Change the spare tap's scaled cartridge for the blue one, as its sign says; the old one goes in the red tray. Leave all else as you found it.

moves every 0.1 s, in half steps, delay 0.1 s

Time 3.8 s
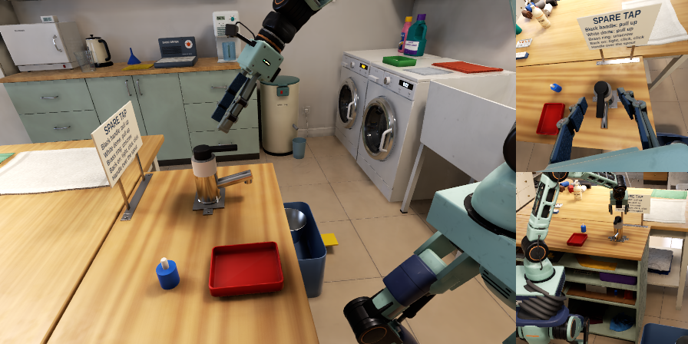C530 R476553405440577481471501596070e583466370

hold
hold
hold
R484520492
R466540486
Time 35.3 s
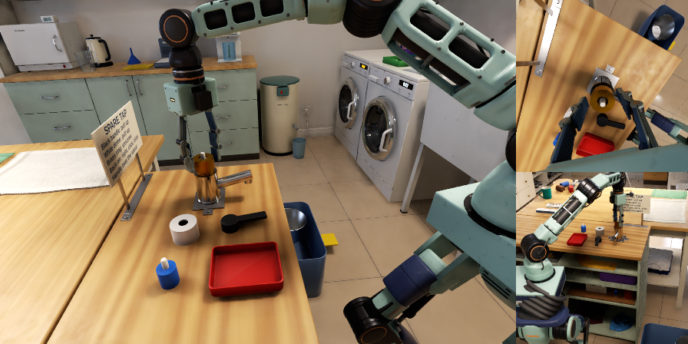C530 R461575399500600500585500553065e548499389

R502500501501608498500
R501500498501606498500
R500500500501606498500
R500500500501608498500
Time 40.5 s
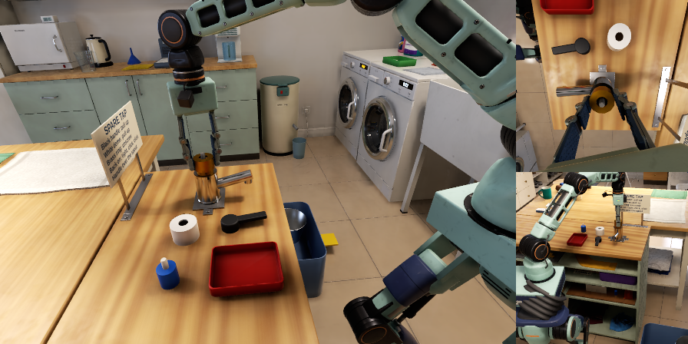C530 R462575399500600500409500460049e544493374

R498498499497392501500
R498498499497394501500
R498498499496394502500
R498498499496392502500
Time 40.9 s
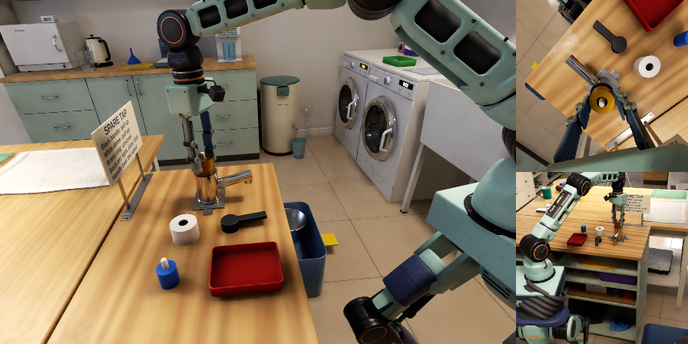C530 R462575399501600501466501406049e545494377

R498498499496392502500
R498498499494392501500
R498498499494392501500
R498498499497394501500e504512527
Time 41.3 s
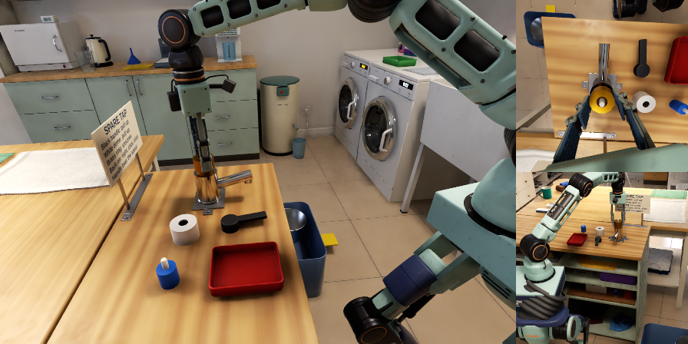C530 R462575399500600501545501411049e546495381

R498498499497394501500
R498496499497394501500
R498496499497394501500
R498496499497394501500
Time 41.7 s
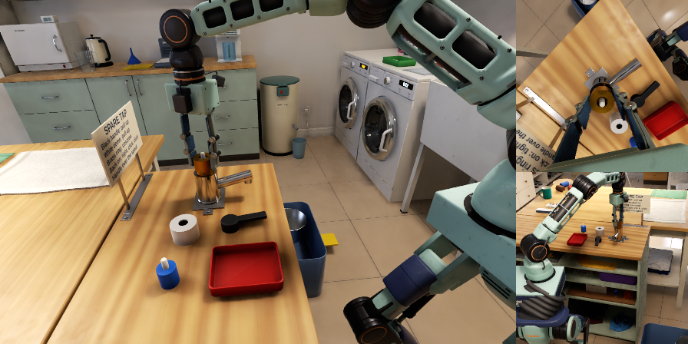C530 R462575399500600501595501470049e548496385

R498496499497392501500
R498496499497392501500
R498496499499394502500
R498496499499392502500
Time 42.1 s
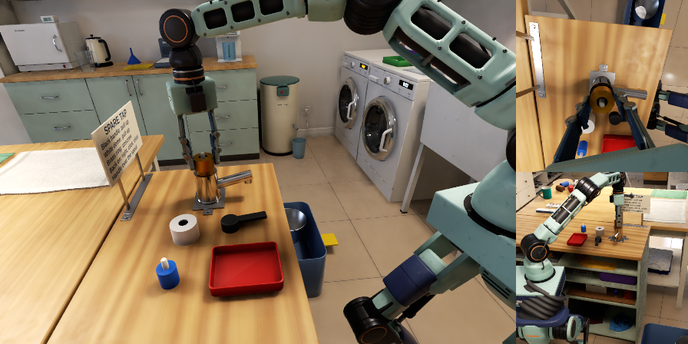C530 R462575399500600500582500557049e548499389

R498496499498398503500e505512522
R498496499496416502500
R498498499497438501500
R500500500500466500500
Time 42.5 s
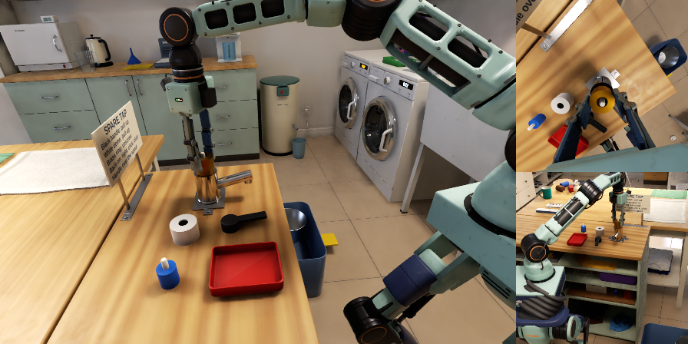C530 R461574399500600499528501596049e549502393

hold
hold
hold
R500494500
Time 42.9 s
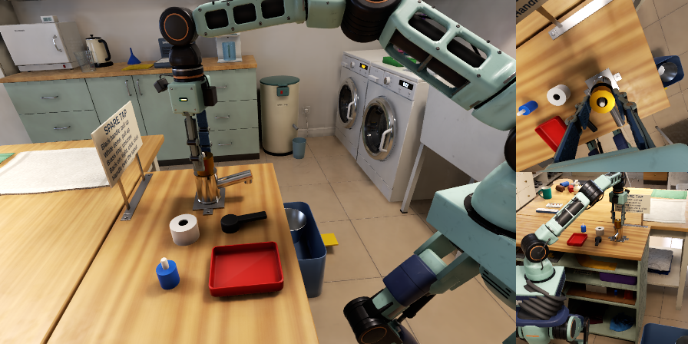C530 R462575399500600500518500598049e549502393

R500486500
hold
hold
R500500500
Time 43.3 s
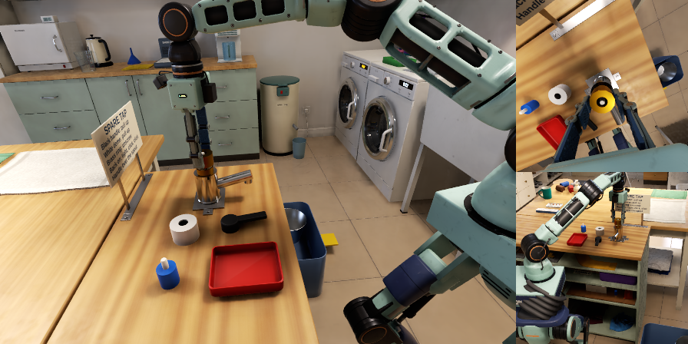C530 R462573399500600500518500598049e549501392

hold
R500494500
R500474500
R502452501
R512446515500504500500
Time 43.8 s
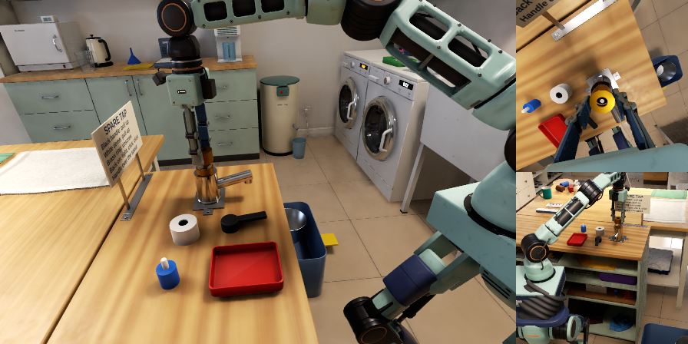C530 R462569399500600500519500598049e549501392

R526456533500508500500
R546476558500514500500
R561492572500516500500
R567504581498518499500
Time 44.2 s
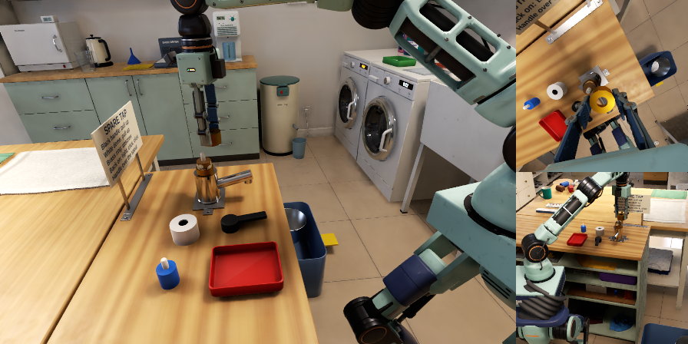C530 R469562408500600500526500597049e554497393

R565516580500520500500e557488541
R557542567500518500500e549496539
R545566552500512500500
R527588532
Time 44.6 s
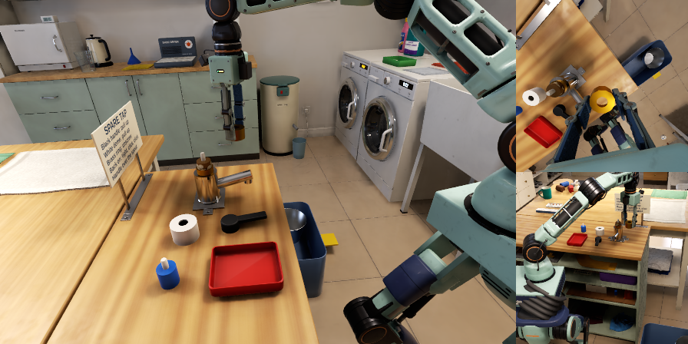C530 R482568424499600499538501592049e566493401

R512600515501504498500
R503598502
R499588497500500500500
R501566498
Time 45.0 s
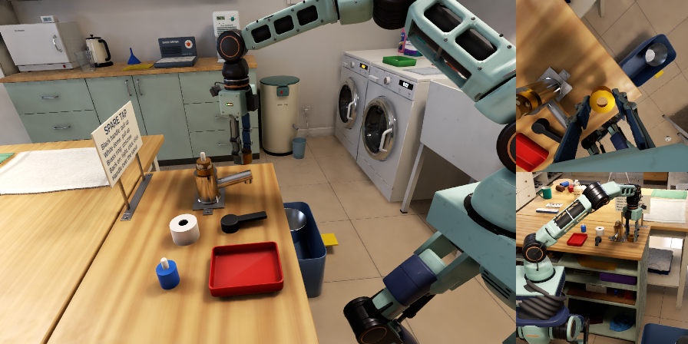C530 R485589427501600500541500591049e567498406

R500546500
R500530500
R500522500
R501512498
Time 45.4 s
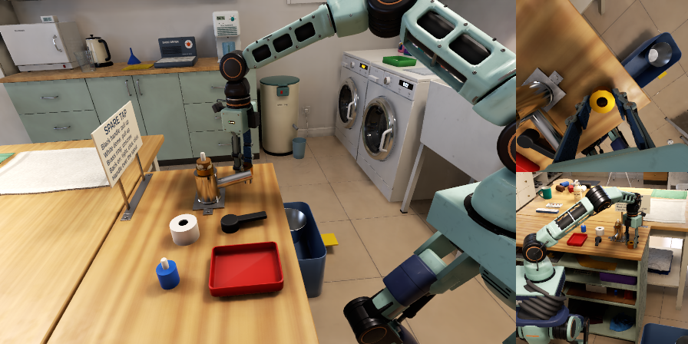C530 R485599427500600500541500591049e565502408

hold
R500500500
hold
R500500500500500500523
hold
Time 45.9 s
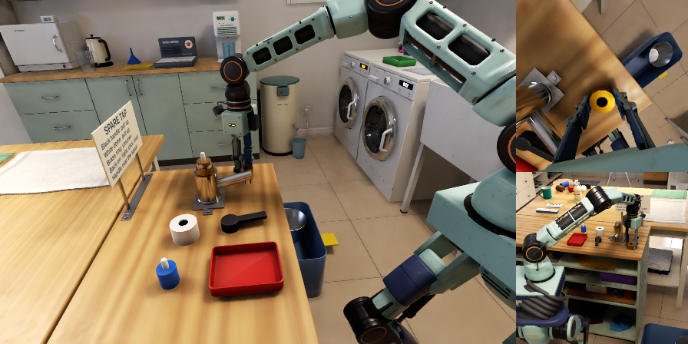C530 R485600427500600500541500591049e565502409

hold
hold
hold
hold
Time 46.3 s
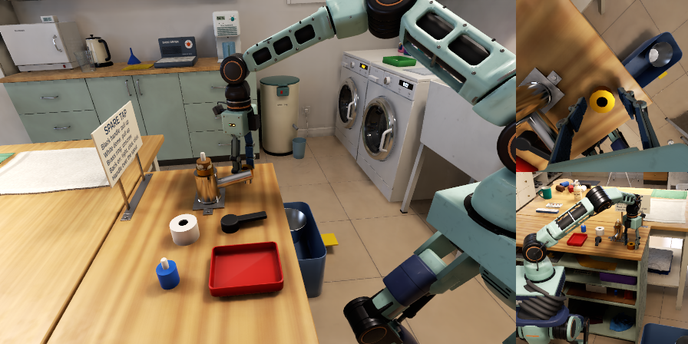C530 R485600427500600500541500591072e565502409

R500496500501500503500
R499470502502502504500
R499440502505504508500
R499414502507506512500
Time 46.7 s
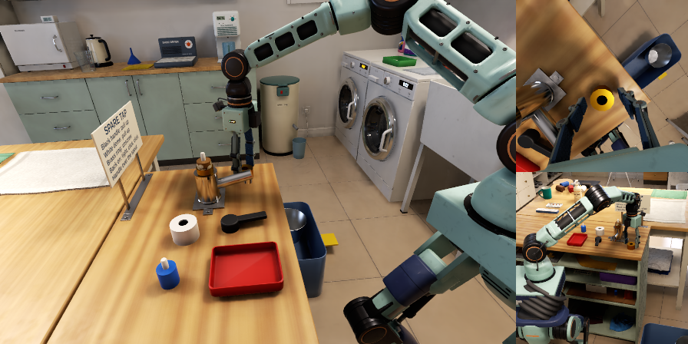C530 R484595427498600501541500591072e567501408

R499402502509506513500e540446478
R497396501509508513500
R498398496509508513500
R491410477511510519500
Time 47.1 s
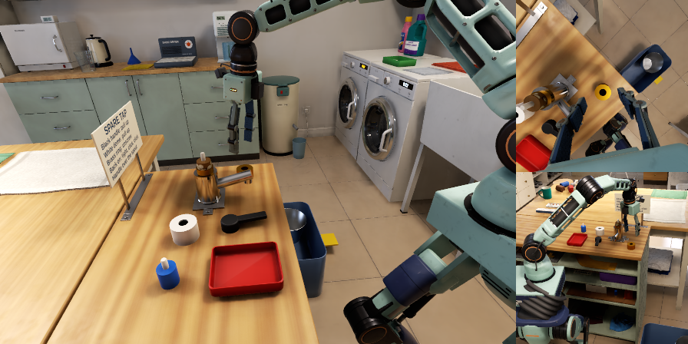C530 R484574427489599508546498589072e575489403

R481428455515512524491
R477456435517514525500
R471478422516516527500
R470496417516516527500
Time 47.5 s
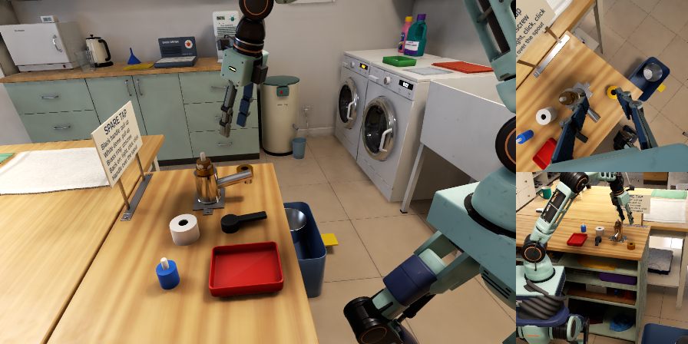C530 R480561416473594521555497584063e583475390

R470502414519514526500
R470504417517514525500
R473502423515514524500
R480502439511510519500
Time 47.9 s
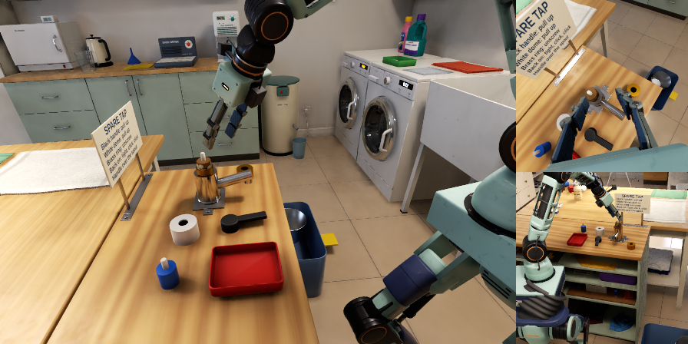C530 R474561398458583537564499577063e582467372

R487500458507506514500
R495502482
R496500495
R499500502
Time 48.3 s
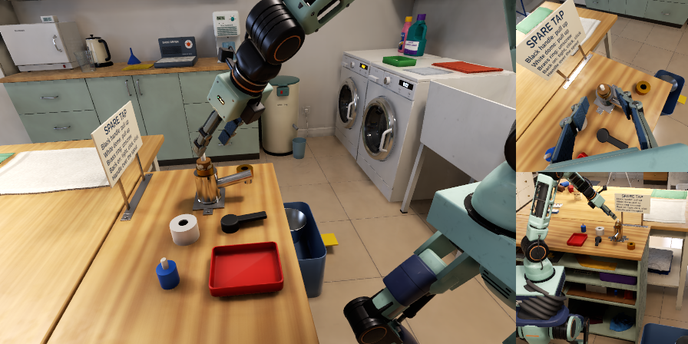C530 R471561390453577542567501574063e581465364

hold
hold
R490520512e483512520
R479538522e468522532
R474546529
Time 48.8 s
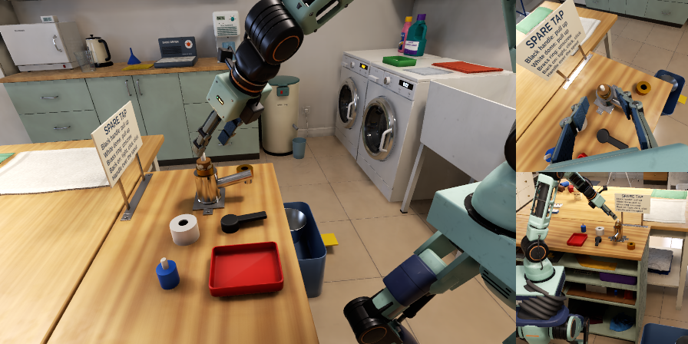C530 R470562391453577542567501574063e579466366

R475540524
R480534520
R485528516
R488520511
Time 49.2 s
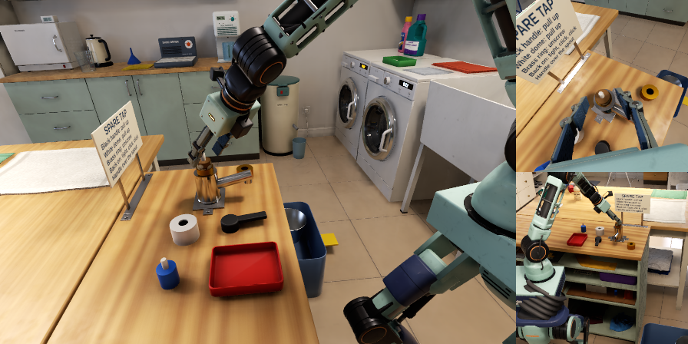C530 R465572397453578542567501574063e571472373

R489518510
R494512506
hold
hold
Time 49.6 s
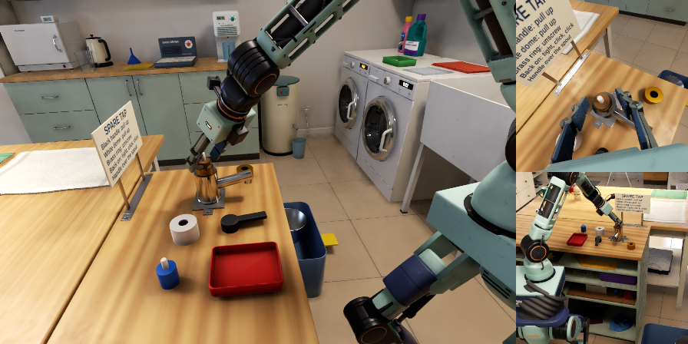C530 R463576399453578542567501574063e569474374

R500500500500500500460
R500500500500500500460
R500500500500500500460
R500498500500500500460
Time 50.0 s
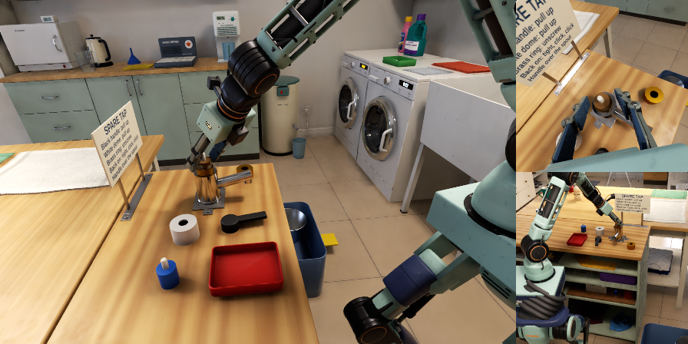C530 R463575399453578542567501574048e569474374

R500500500500500500460
hold
hold
hold
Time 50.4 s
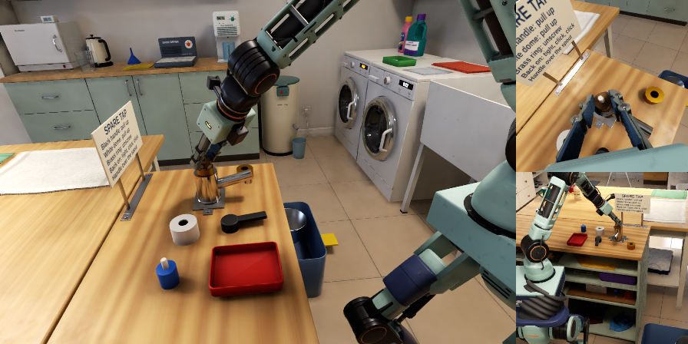C530 R463575399453577542567501574033e569474374

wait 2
R502490501
R502480501
R502468501
R500460500
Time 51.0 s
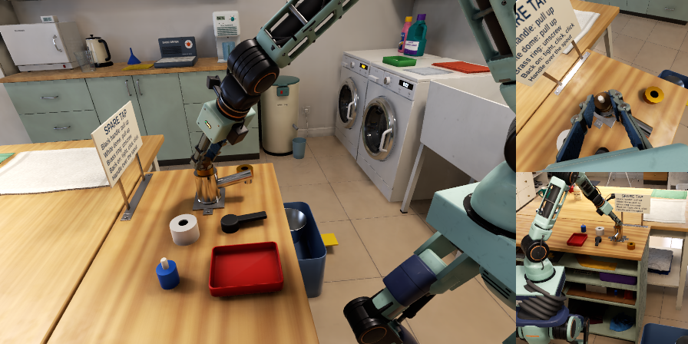C530 R463574399453578541567501574033e570473374

R500458500
R503456499
R504470498502500501500
R502496497
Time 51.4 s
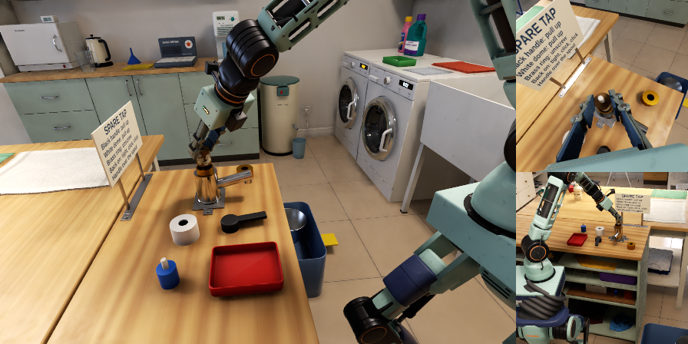C530 R463567399453577542567501574033e573471372

R497512501
hold
hold
R501500498
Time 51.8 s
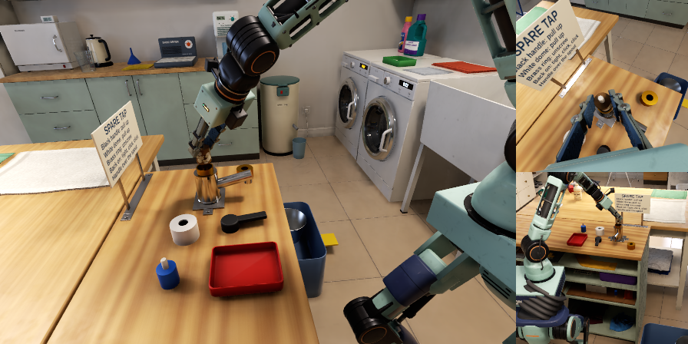C530 R463567399453577543567500574033e572471372

hold
hold
R512500474500496500500
R523498446500490500500
R534496422500486500500
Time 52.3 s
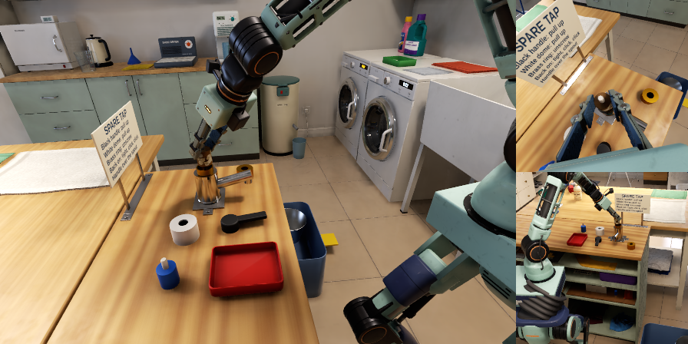C530 R465567395452577541566501576033e573470371

R537498412500484500500e535476468
R539500406500482500500
R541500407498482499500
R540500404498482499500
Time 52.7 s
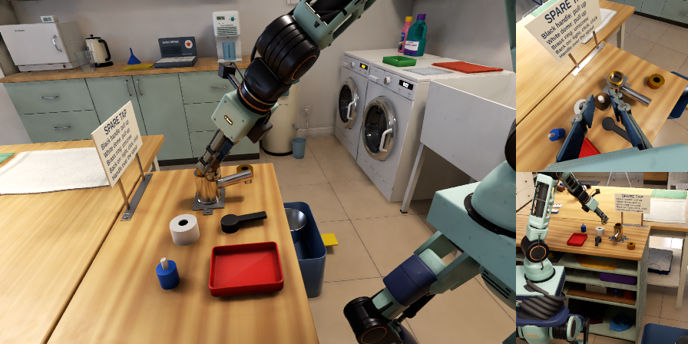C530 R472567376446577535555500583033e581465363

R542498406499482497500
R541500407499482497500
R539502406498480499500
R538510408500482500500
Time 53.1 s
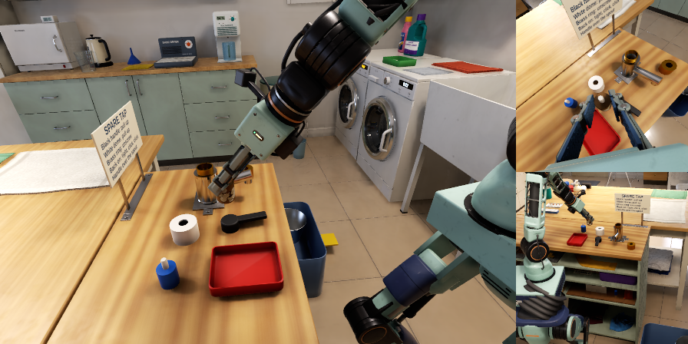C530 R482567353442577526542500591033e591461352

R536526414500484500500
R527556436498488499500
R517582463498492499500e436518530
R508590484e417528540
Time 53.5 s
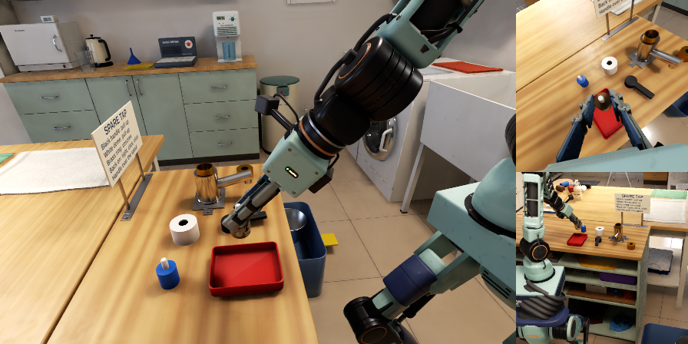C530 R488578340440577521534500594033e585462352

R503580492e420532536
R500560496e436528526
R500540500
R502528501
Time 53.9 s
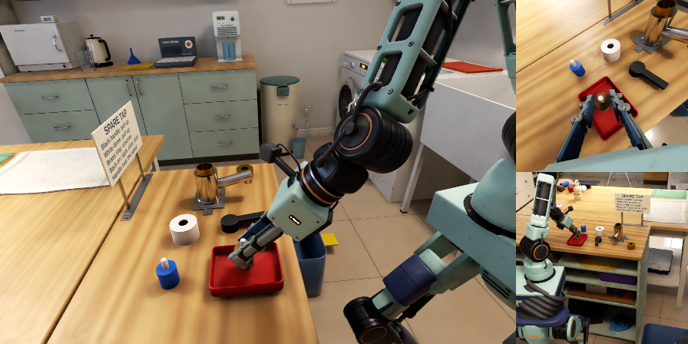C530 R488591339440577521533500594033e573467357

R500522500
R500512500500498500500
hold
hold
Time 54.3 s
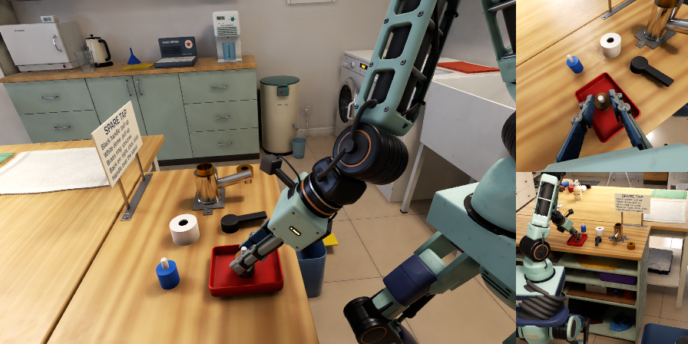C530 R488594339440577520533500595033e568470359

hold
R500500500500500500524
hold
hold
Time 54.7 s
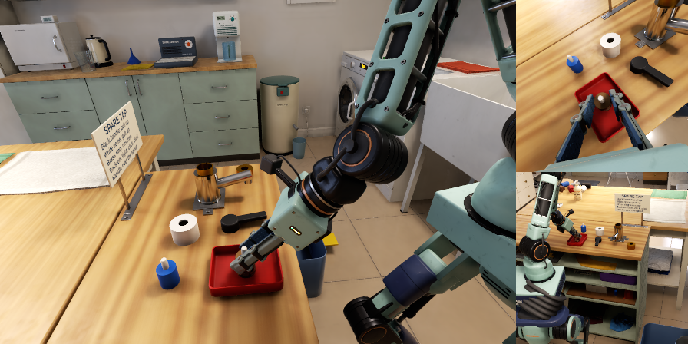C530 R488594339440577520533500595039e568470359

hold
hold
hold
R500496500
R500474500
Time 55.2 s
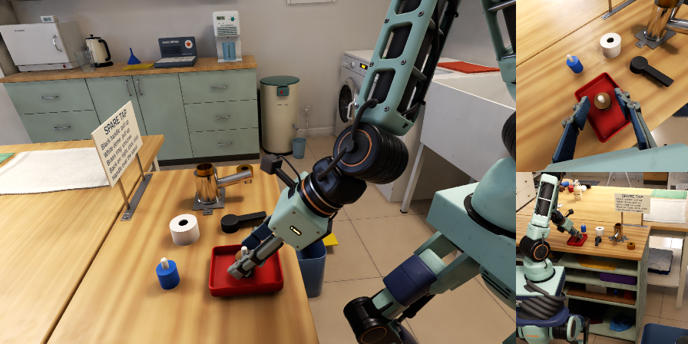C530 R488594339440577520533500595058e568470359

R496448500
R482430495
R462428490500500500506
R437448479
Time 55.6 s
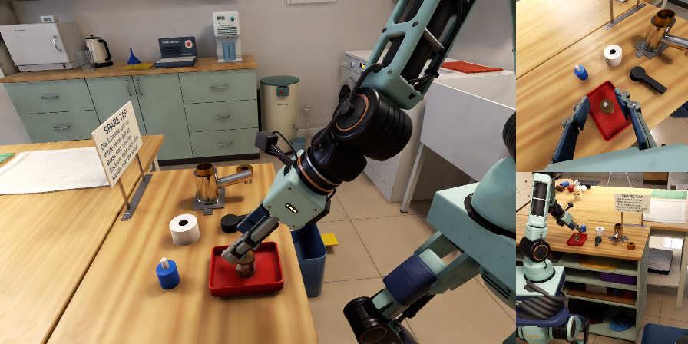C530 R486583338440577520533501595057e577465355

R420474473e445524522
R416494472
R426504479500498500500
R450516482
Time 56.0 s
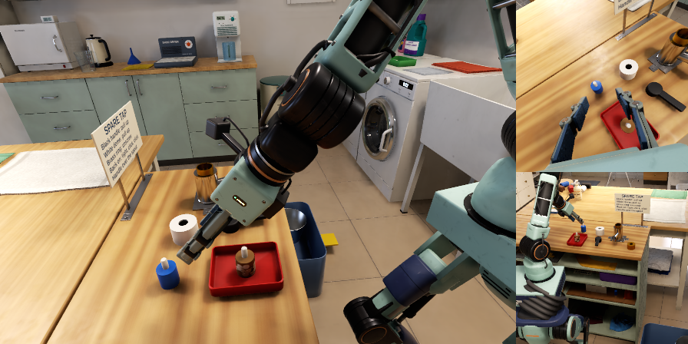C530 R468578332441578520532500595063e566471358

R474524493
R492516497
R500506500
hold
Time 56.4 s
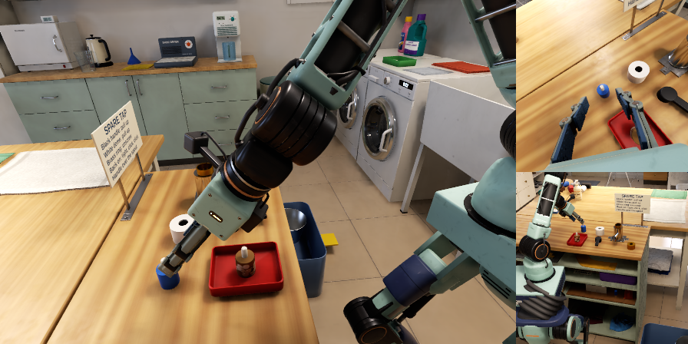C530 R464581331440578520532500595064e561473359

hold
hold
R487518506
R472536510
R465546513
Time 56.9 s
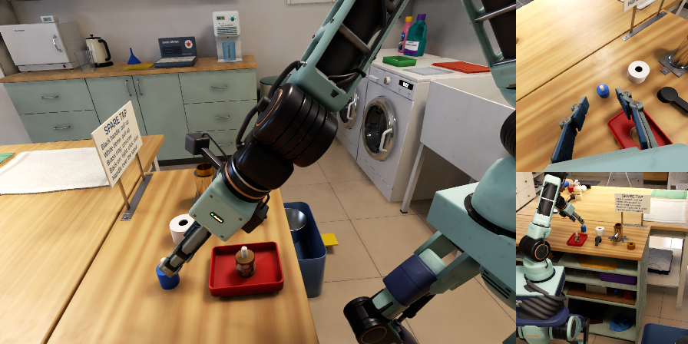C530 R463582331440577520532500595063e560474359

R468540513
R474534507
R480526506e473524509
R484520506
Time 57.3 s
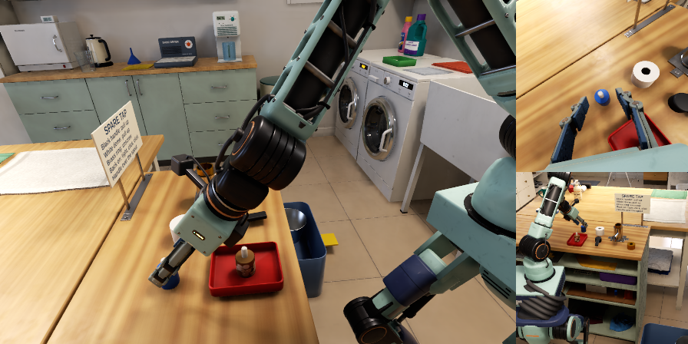C530 R456591334440578520532500595064e552481360

R487518506
R492512502
hold
hold
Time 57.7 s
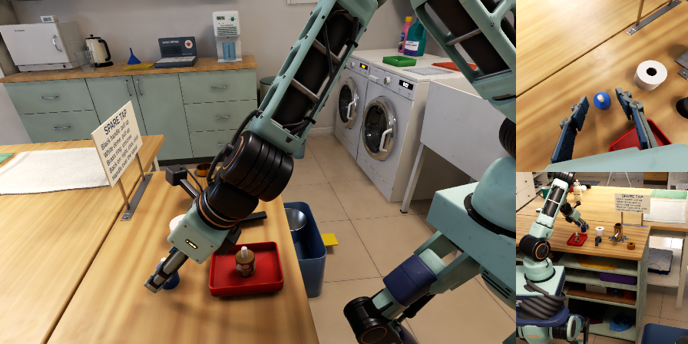C530 R453595335440578520532501595064e548484362

R500500500500500500460
R500500500500500500460
R500500500500500500460
R500500500500500500460
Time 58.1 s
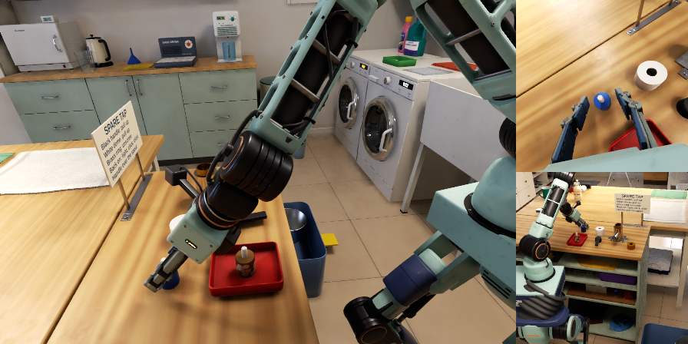C530 R453595335440578520532501595057e548484362

R500500500500500500460
R500500500500500500466
hold
hold
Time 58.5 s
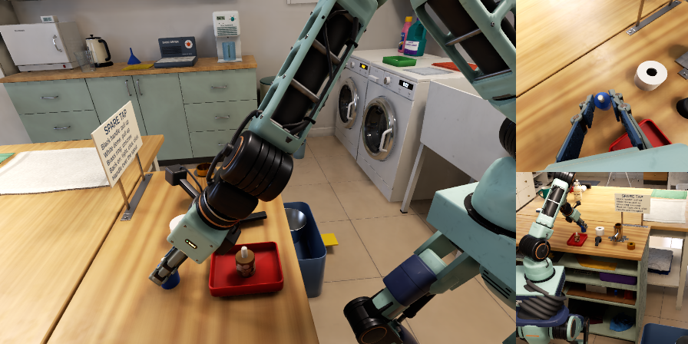C530 R453595335440578520532501595034e548484362

hold
hold
R500470500500502500500
R499438502500506500500
R501410503500508500500
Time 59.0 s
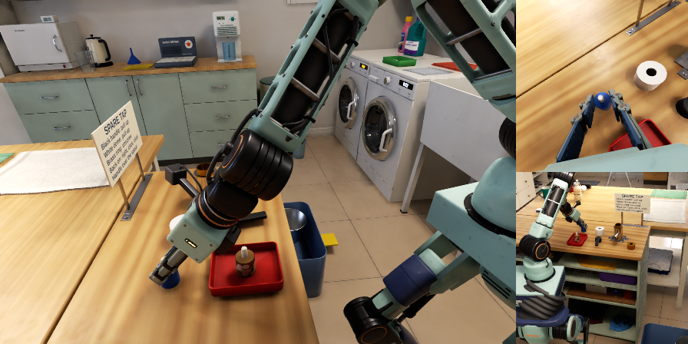C530 R453593335440577520532501595033e549483361

R499402509500510500500e543468499
R503406528500512500500e543470506
R506420554501516498500e544472509
R510446578500518500500e539478513
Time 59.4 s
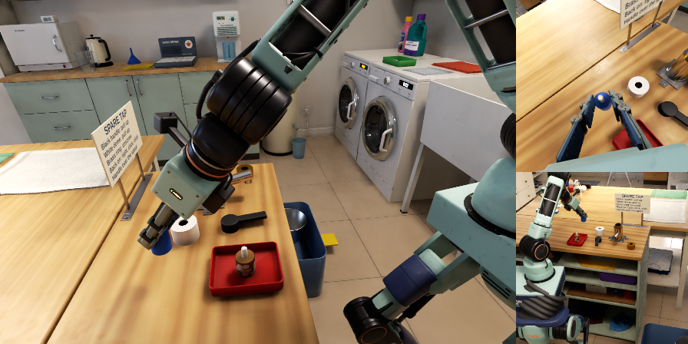C530 R454573338442578524539501592033e559476361

R512472596502518501500
R514492604502518501500
R514498604500518500500
R514500604500518500500
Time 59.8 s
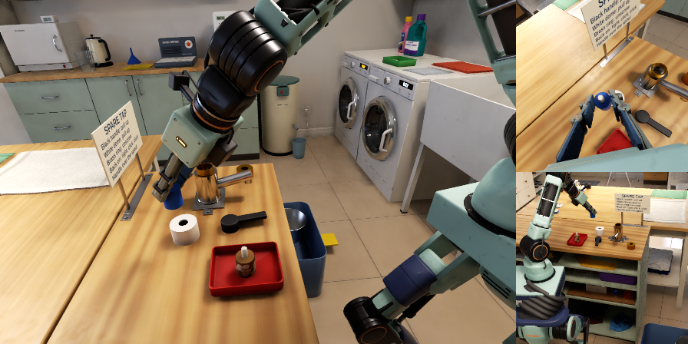C530 R457565357445577532551500586033e567472364

R514500604501518498500
R515500602503518499500e512502526
R513500601502518501500e512502526
R513504591500514500500
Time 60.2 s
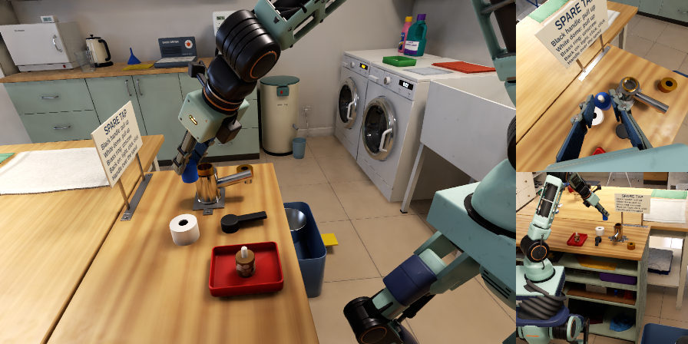C530 R460565379450578539562500579033e570471369

R509506575500508500500
R508508558
R506506542502502501500
R505504522
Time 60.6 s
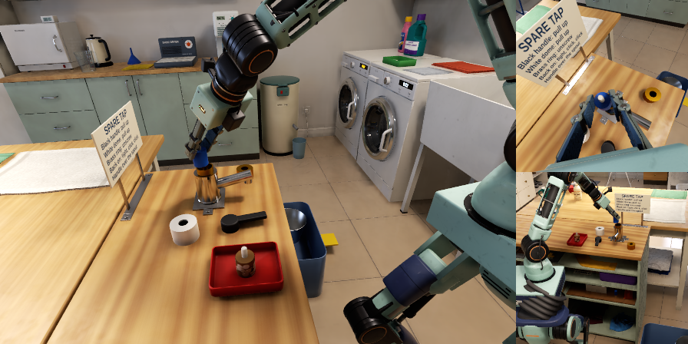C530 R462566396453578542567500574033e572472373

R501502506
hold
hold
hold
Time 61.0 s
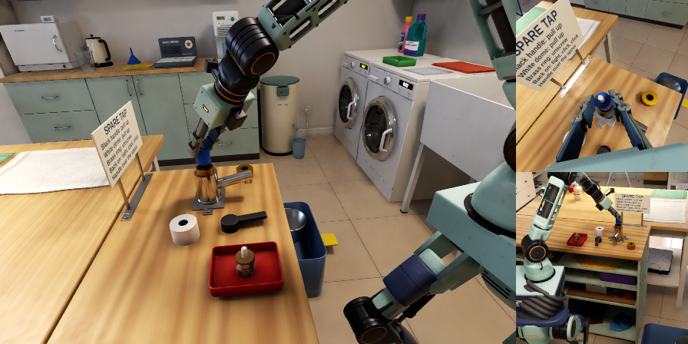C530 R463567399453577543568500574033e572472374

R499510497
R500520496
R499526497
R500526500
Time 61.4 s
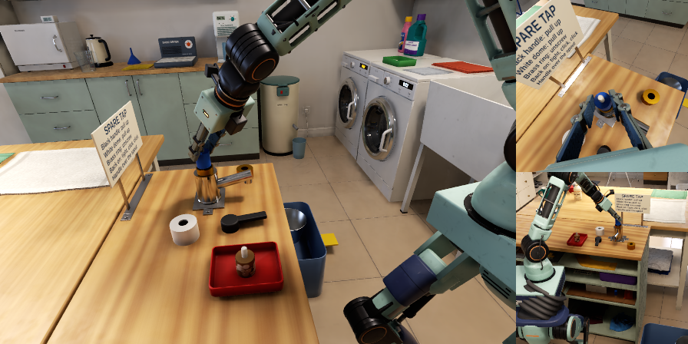C530 R463570398453577543568500574033e571472374

R501528498
R500530500498500499500
R497532501
R496532502497500498500
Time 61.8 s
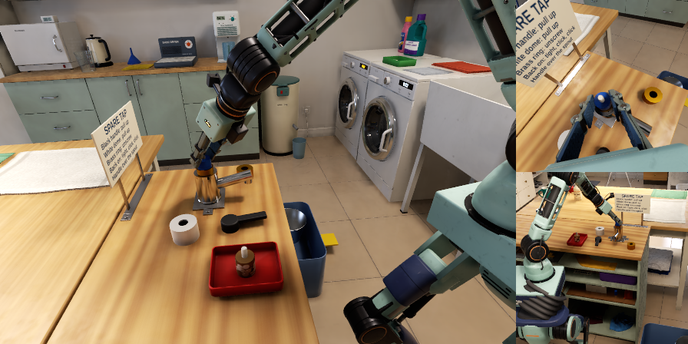C530 R463575399453577543568500574033e569474374

R496522502
hold
hold
R498512499
R500502500498500496524
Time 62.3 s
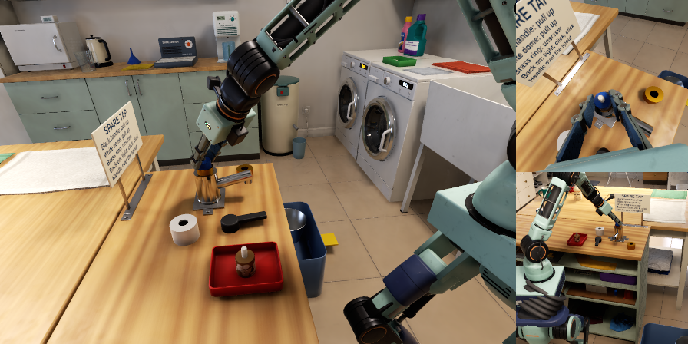C530 R463575399453577543568501574033e568474375

R501500498
hold
hold
hold
